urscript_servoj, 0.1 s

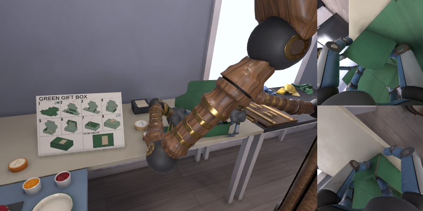R joints 59 40 -117 128 12 -101 -12, 499 -87 49, 40 -6 -91, 15 99 0, 6, tips 0 -8 178, 65 0 179, 0 18 175, -115 10 177. L joints 77 35 -94 96 88 -79 -78, 563 132 50, -5 -81 -58, 4 58 -82, 53, tips 0 43 177, 82 1 184, 0 -30 179, -103 -1 181. Torso joints 396. Base. Camera -239 662 632, 84 -32 -44, -34 -94 4
servoj([1.0329, 0.6955, -2.0368, 2.2376, 0.2106, -1.7551, -0.2105]) # right
rq_move(247) # right
set_thumb([0.000, -0.008, 0.178]) # right
set_index([0.065, 0.000, 0.179]) # right
set_middle([0.000, 0.018, 0.175]) # right
set_ring([-0.115, 0.010, 0.177]) # right
servoj([1.3408, 0.6105, -1.6338, 1.6826, 1.5353, -1.3741, -1.3590]) # left
rq_move(186) # left
set_thumb([0.000, 0.043, 0.177]) # left
set_index([0.082, 0.001, 0.184]) # left
set_middle([0.000, -0.030, 0.179]) # left
set_ring([-0.103, -0.001, 0.181]) # left
set_torso([0.396])
set_base([0.000, 0.000, 0.0000])

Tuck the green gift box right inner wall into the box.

servoj([1.0403, 0.6931, -2.0639, 2.2450, 0.1614, -1.7523, -0.1887]) # right
rq_move(255) # right
set_thumb([0.000, 0.000, 0.174]) # right
set_middle([0.000, 0.015, 0.174]) # right
set_ring([-0.105, 0.006, 0.182]) # right
servoj([1.3417, 0.6044, -1.6359, 1.6728, 1.5407, -1.3747, -1.3748]) # left
rq_move(168) # left
set_thumb([0.000, 0.057, 0.181]) # left
set_index([0.075, 0.000, 0.184]) # left
set_ring([-0.097, -0.002, 0.182]) # left
set_base([0.000, 0.000, -0.0004])
